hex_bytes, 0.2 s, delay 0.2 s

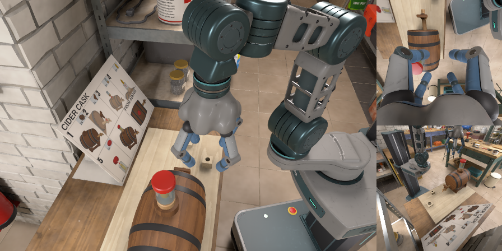R 35 423 347, 0 100 0, 57 0 -82, 67, tips 0 -43 157, 43 0 157, 0 43 158, -43 0 157. Base. Camera 812, -1 71 70, 100 1 0

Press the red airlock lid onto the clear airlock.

done
